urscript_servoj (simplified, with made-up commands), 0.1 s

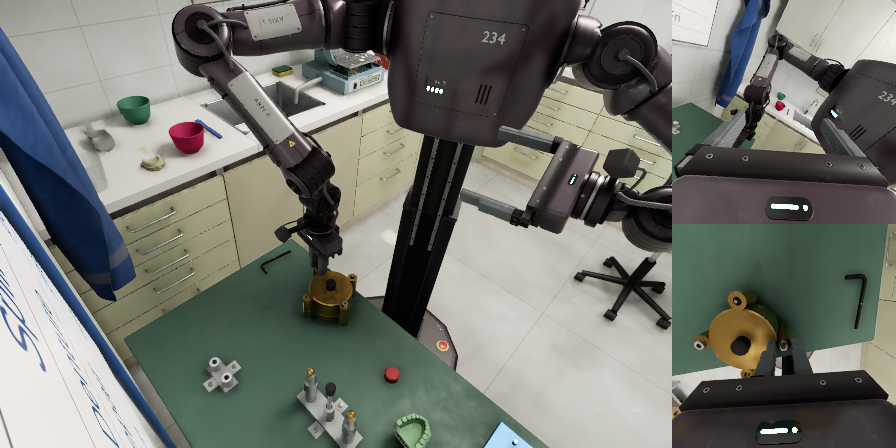R joints 89 45 -135 121 -49 -22 -172, 305 -201 957, 0 0 -100, -51 -86 0, 21. L joints 21 57 -13 122 -62 52 -104, 342 78 1339, -29 -95 -7, -87 23 44, 110. Torso joints 933. Camera 860 34 1631, -70 -25 -67, -37 93 4
right: servoj([1.5614, 0.7941, -2.3579, 2.1066, -0.8555, -0.3827, -3.0068])
right: rq_move(206)
left: servoj([0.3646, 0.9986, -0.2259, 2.1344, -1.0816, 0.9119, -1.8209])
left: rq_move(0)
set_torso([0.933])

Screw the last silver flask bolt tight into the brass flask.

right: servoj([1.5609, 0.7935, -2.3569, 2.1058, -0.8562, -0.3820, -3.0052])
right: rq_move(255)
left: servoj([0.3652, 0.9988, -0.2269, 2.1333, -1.0820, 0.9123, -1.8217])
